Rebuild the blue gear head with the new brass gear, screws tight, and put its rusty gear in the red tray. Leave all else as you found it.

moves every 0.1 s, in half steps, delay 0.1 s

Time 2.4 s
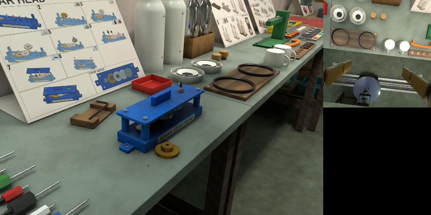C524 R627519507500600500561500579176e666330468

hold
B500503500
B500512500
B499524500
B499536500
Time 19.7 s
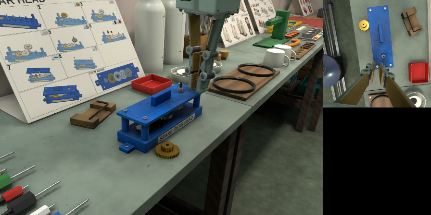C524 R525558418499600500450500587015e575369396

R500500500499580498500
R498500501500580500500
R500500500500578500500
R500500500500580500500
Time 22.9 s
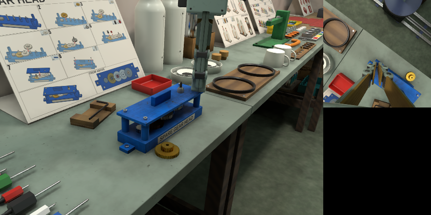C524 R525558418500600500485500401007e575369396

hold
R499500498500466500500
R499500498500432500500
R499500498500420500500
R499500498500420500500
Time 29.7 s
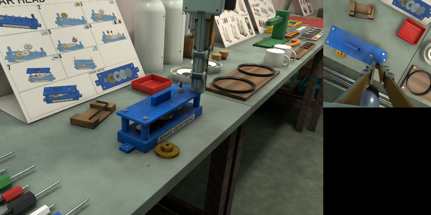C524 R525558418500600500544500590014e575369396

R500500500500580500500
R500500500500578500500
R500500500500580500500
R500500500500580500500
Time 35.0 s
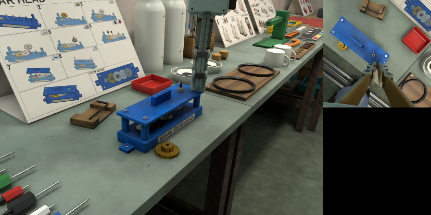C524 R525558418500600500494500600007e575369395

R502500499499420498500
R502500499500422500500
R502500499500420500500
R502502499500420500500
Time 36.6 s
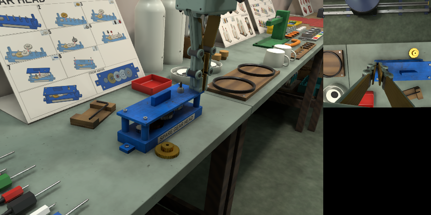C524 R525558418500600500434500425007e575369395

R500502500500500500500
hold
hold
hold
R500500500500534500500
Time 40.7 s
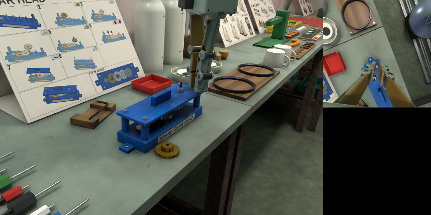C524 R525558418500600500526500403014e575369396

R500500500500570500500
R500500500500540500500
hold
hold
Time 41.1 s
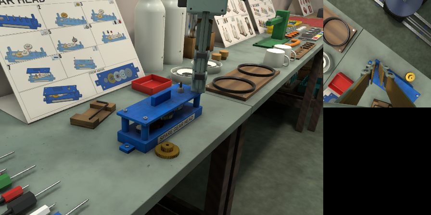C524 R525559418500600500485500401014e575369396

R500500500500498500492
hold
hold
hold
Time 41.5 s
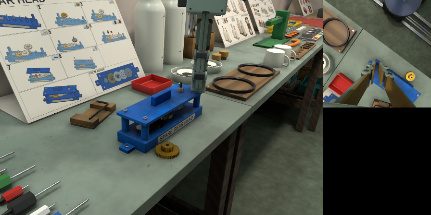C524 R525559418500600500485500401008e575369396

hold
hold
hold
hold
R499500498500466500500
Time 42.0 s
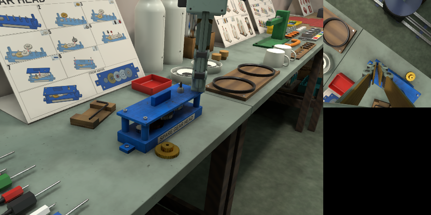C524 R525559418500600500486500401007e575369396

R499500498500432500500
R499500498500420500500
R500500500500420500500
R500500500500418500500
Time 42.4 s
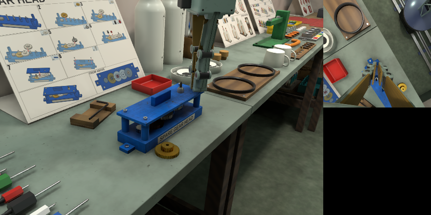C524 R525559418500600500539500408007e575369395

R499500498500418500500
R499500498500420500500
R499500498500420500500
R499500498500420500500
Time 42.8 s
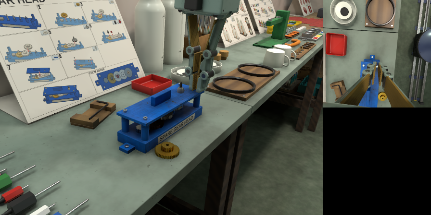C524 R525559418500600501585500447007e575369395

R499500498499420498500
R499500498499420498500
R501500497500420500500
R501500497498420501500
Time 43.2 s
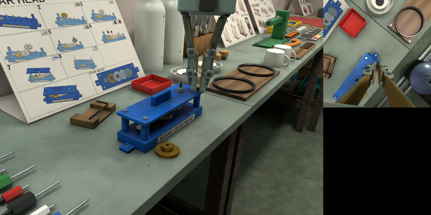C524 R525558418500600501600500504007e575369395

R501500497498420501500
R500500500500420500500
R502500499500420500500
R499500498499420498500
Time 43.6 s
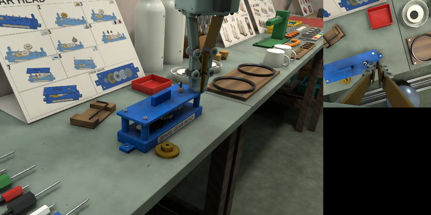C524 R525558418500600500580500561007e575369395

R501500497499420498500
R501500497500420500500
R502500499500420500500
R502500499500420500500
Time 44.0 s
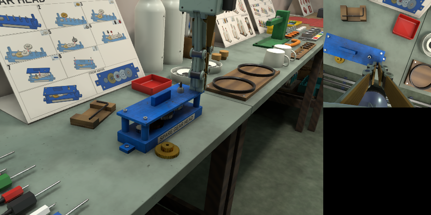C524 R525558418500600500531500595007e575369395

R502500499500420500500
R501500497500420500500
R499500498500420500500
R500500500499420498500
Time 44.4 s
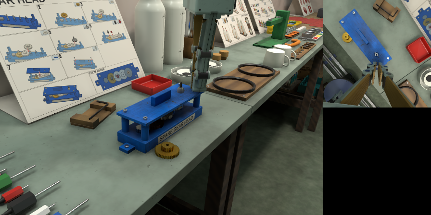C524 R525558418500600500471500596007e575369395

R500500500499420498500
R500500500500422500500
R502500499501420502500
R501500497500420500500
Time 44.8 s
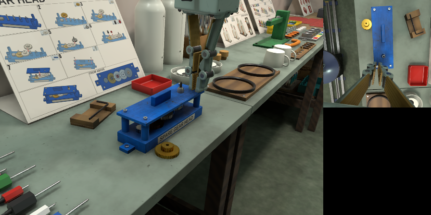C524 R525558418500600500422500562007e575369395

R499500498500420500500
R500500500499420498500
R500500500500420500500
R500500500500422500500
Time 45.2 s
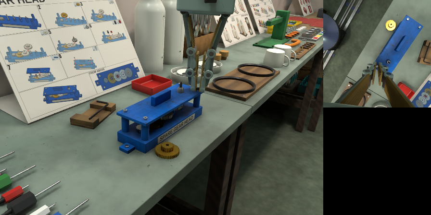C524 R525558418500600500400500506007e575369395

R500500500500422500500
R500500500500420500500
R500500500500420500500
R500500500500420500500
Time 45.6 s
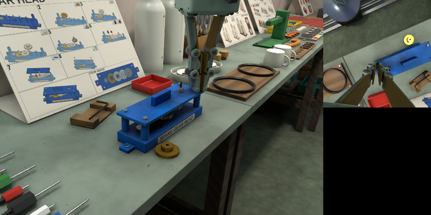C524 R525558418500600500414500449007e575369395

R500500500499430498507
R500500500500460500500
hold
hold
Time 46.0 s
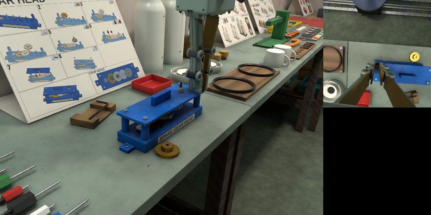C524 R525558418500600500436500423015e575369395

hold
hold
R500500500500534500500
R500500500500568500500
R500500500500580500500
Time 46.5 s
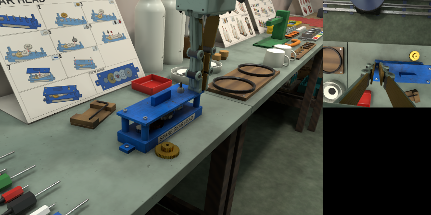C524 R525558418500600500423500436015e575369395

R500500500500580500500
R500500500500580500500
R500500500500580500500
R500500500500580500500
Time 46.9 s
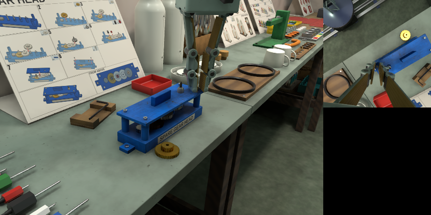C524 R525558418500600500400500491015e575369395

R500500500500580500500
R500500500500580500500
R500500500500580500500
R500500500500578500500
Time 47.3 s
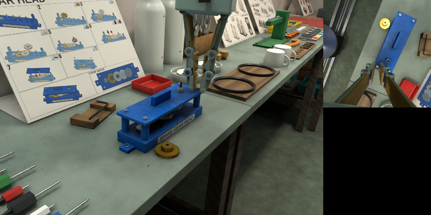C524 R525558418500600500413500550015e575369395

R500500500500578500500
R500500500500580500500
R500500500500580500500
R500500500500580500500
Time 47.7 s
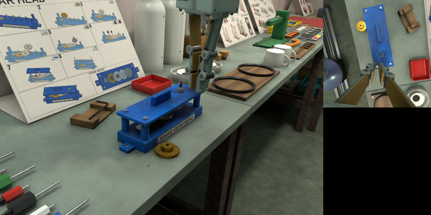C524 R525558418500600500457500590015e575369395

R500500500500580500500
R500500500500580500500
R500500500500578500500
R500500500500580500500
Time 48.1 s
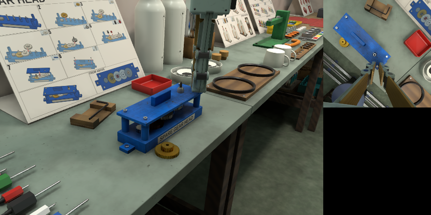C524 R525558418500600500516500599015e575369396

R500500500500580500500
R499500498500580500500
R499500498500580500500
R500500500500580500500
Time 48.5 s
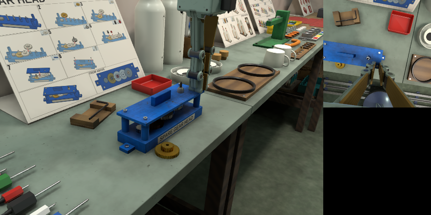C524 R525558418500600500569500572015e575369395

R500500500500580500500
R500500500500578500500
R500500500500578500500
R500500500500580500500
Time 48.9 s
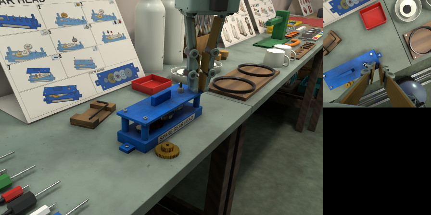C524 R525558418500600500598500520015e575369395

R500500500500580500500
R500500500500580500500
R500500500500580500500
R500500500500580500500
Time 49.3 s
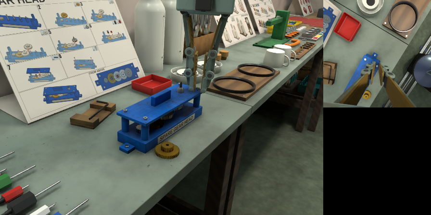C524 R525558418500600500592500460015e575369395

R500500500500578500500
R500500500500578500500
R500500500500580500500
R500500500500580500500
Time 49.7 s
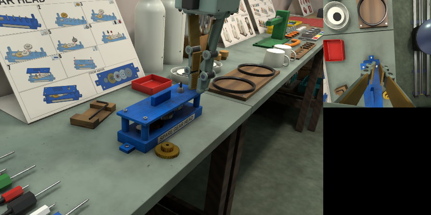C524 R525558418500600500553500415015e575369395

R500500500500580500500
R500500500500578500500
R500500500500570500500
R500500500500540500500
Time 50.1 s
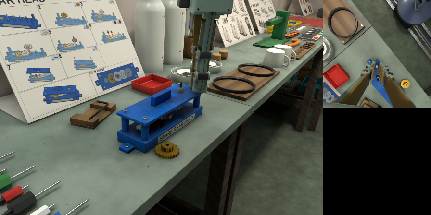C524 R525558418500600500496500400015e575369396

hold
hold
R500500500500498500492
hold
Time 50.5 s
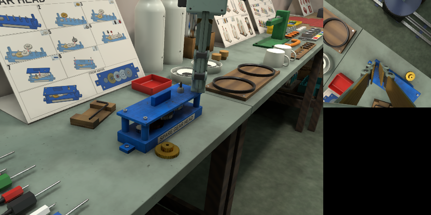C524 R525558418500600500485500401015e575369396

hold
hold
hold
hold
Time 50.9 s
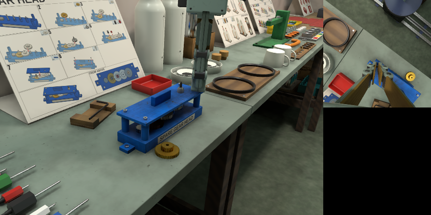C524 R525558418500600500486500401007e575369396

hold
hold
R500500500500466500500
R500500500500434500500
R499500498500420500500
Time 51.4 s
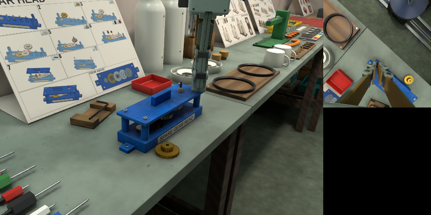C524 R525558418500600500510500400007e575369396

R499500498500420500500
R499500498500420500500
R499500498500420500500
R499500498500420500500
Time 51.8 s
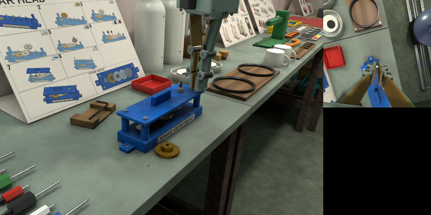C524 R525558418500600500565500424007e575369395

R499500498500420500500
R499500498500420500500
R499500498500420500500
R499500498499420498500
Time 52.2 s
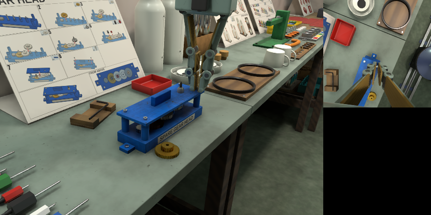C524 R525558418500600501597500475007e575369395

R499500498499420498500
R502500499498420501500
R502500499498422501500
R502500499500420500500
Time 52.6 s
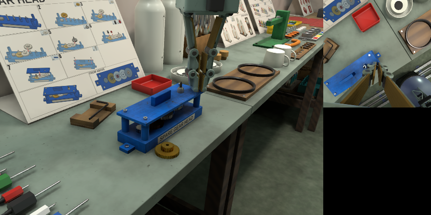C524 R525558418500600500594500534007e575369396

R499500498500420500500
R499500498500420500500
R499500498500422500500
R500500500500422500500
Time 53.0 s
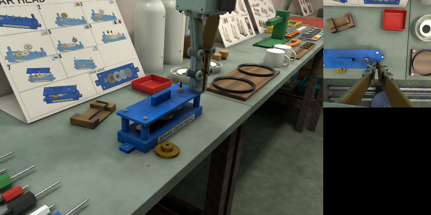C524 R525558418500600500558500582007e575369395

R500500500500420500500
R500500500500420500500
R500500500500422500500
R500500500500422500500
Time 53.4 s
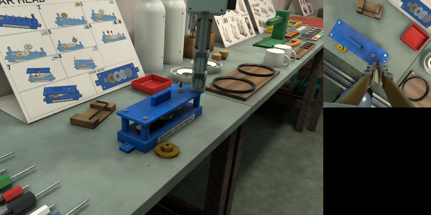C524 R525558418500600500501500600007e575369396

R500500500500420500500
R500500500500420500500
R500500500500420500500
R500500500500420500500
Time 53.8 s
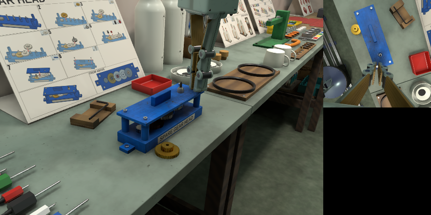C524 R525558418500600500444500583007e575369396

R500500500500420500500
R500500500500420500500
R500500500500422500500
R500500500500422500500
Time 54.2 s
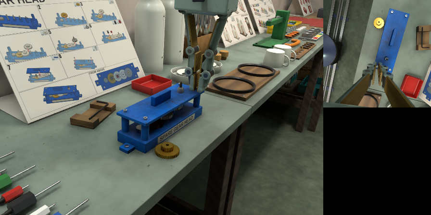C524 R525558418500600500407500536007e575369396

R500500500500420500500
R500500500500420500500
R500500500500420500500
R500500500500420500500
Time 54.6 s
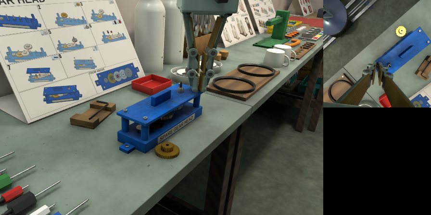C524 R525558418500600500403500476007e575369396

R500500500500420500500
R500500500500422500500
R500500500500432500507
R500500500500460500500
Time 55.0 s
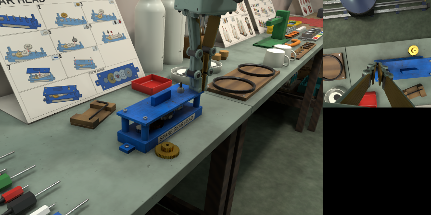C524 R525558418500600500431500427007e575369395

hold
hold
hold
hold
R500496500500518500500
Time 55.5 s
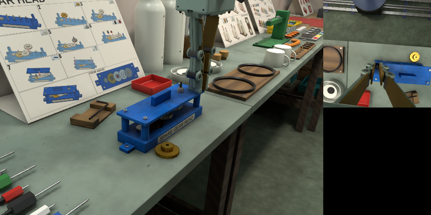C524 R525558418500600500435500424014e575369395

R500492500500540500500
R500486500500560500500
R500484500500574500500
R500486500500580500500
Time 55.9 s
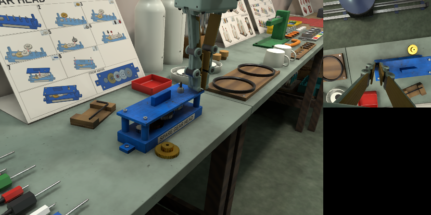C524 R525556418500600500414500450014e576367395

R498490501500582500500
R495494503500582500500
R493498505500582500500
R493500505500582500500
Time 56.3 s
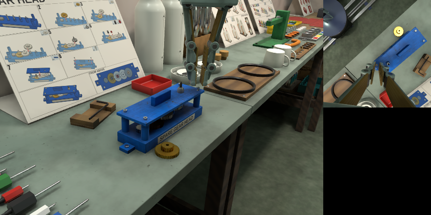C524 R524554419500600500400500509014e576366395

R493502505500582500500
R493500505500582500500
R492500506500582500500
R492500506500582500500
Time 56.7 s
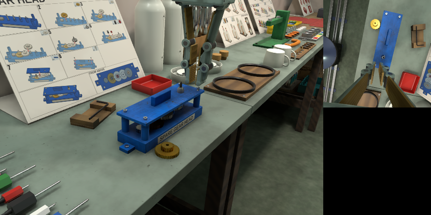C524 R523554420500600500425500566014e576367395

R493500505500582500500
R493500505500582500500
R493500507500582500500
R493500507500582500500
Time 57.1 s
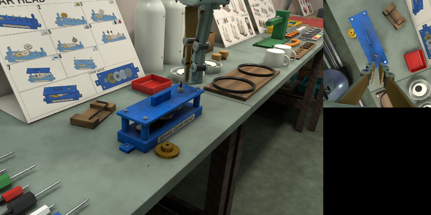C524 R521554421500600500478500597014e576368396

R493500505500582500500
R492500503501582502500
R492500506501582502500
R492500506500582500500
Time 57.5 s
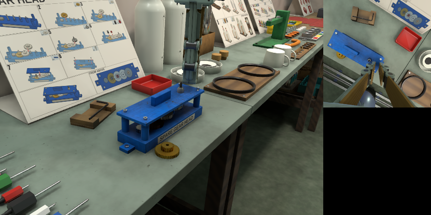C524 R520554422500600500539500592014e575369396

R492500506500582500500
R492500506500582500500
R493500505500582500500
R493500505500582500500
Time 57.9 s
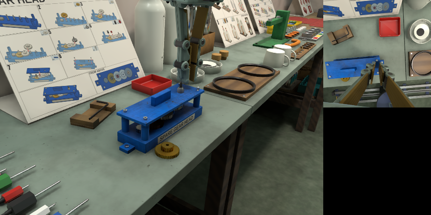C524 R518554423500600500585500552014e575370397

R493500505500582500500
R492500506500582500500
R492500506500582500500
R493500505500582500500
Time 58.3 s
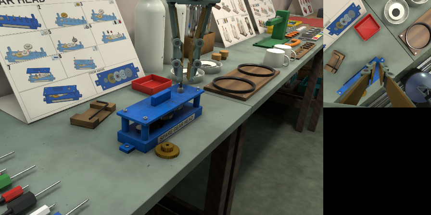C524 R516554424500600500600500492014e575371397

R493500505501582502500
R493502505501582502500
R493502505500580500500
R495504503500574500500
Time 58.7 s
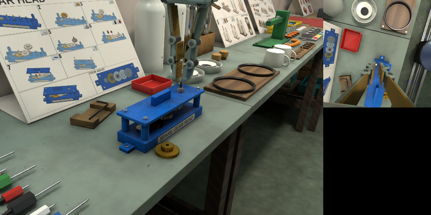C524 R515554425500600500576500435014e574372398

R497506502500566500500
R500508500500562500500
R500508500500560500500
R500506500500558500500
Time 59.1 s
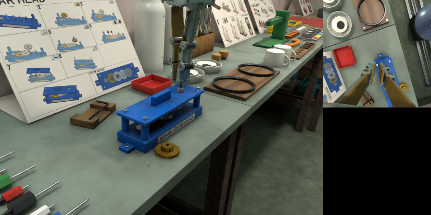C524 R515556426500600500535500406014e574373398

R500506500500552500500
R500506500500540500500
R500506500501528502500
R500504500501520502500
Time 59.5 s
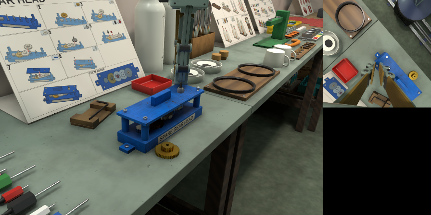C524 R514557426500600500500500400014e573374398

R500504500500518500500
R500504500500518500500
R500504500500514500486
R500502500500508500500
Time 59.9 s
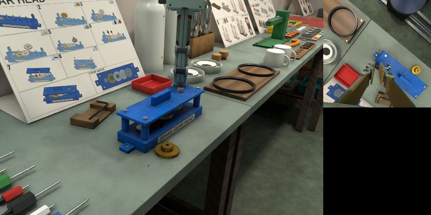C524 R515558426500600500486500401014e573375399

hold
hold
hold
hold
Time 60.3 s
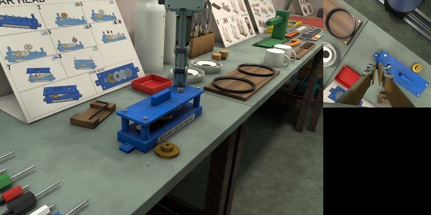C524 R515558426500600500484500401007e573375399

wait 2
R500500500500466500500
R500500500500432500500
R500500500500420500500
R500500500500420500500
